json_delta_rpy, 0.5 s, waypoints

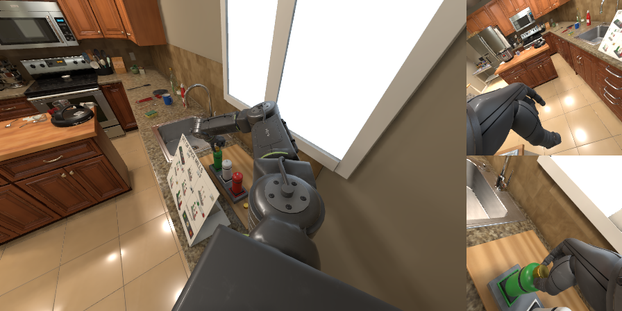R 439 -625 1092, 1 1 -100, -23 -97 -1, 10, tips 12 23 104, 13 54 105, 6 38 53, -8 35 48, -18 34 43. L 427 346 1253, -9 -24 -97, -94 34 0, 37, tips 12 -5 104, 13 -73 106, 5 -37 62, -9 -34 55, -18 -33 50. Base. Head -65 42. Camera 89 -77 1620, 31 -68 -67, -91 -42 0

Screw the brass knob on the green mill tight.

{"right": {"position": {"x": -0.8, "y": 1.2, "z": 1.7}, "rotation": {"roll": -0.1, "pitch": 0.2, "yaw": -7.9}, "grip": 0.00, "thumb": {"thumb_x": 3.4, "thumb_y": 15.1, "thumb_z": -4.2}, "index": {"index_x": 2.3, "index_y": -15.0, "index_z": -4.8}, "middle": {"middle_x": 0.0, "middle_y": 0.0, "middle_z": -0.1}, "ring": {"ring_x": -0.8, "ring_y": 0.8, "ring_z": -0.8}, "little": {"little_x": 0.1, "little_y": 0.7, "little_z": -0.7}}, "left": {"position": {"x": -0.5, "y": 0.0, "z": -0.1}, "thumb": {"thumb_x": 0.0, "thumb_y": 0.7, "thumb_z": 0.0}, "index": {"index_x": 0.0, "index_y": -0.7, "index_z": 0.0}, "middle": {"middle_x": -0.8, "middle_y": 0.5, "middle_z": -0.2}, "ring": {"ring_x": 0.0, "ring_y": 0.0, "ring_z": 0.1}, "little": {"little_x": 0.2, "little_y": 0.0, "little_z": 0.0}}, "base": {"forward": 0.1, "left": -0.1, "turn_left": 0.0}}
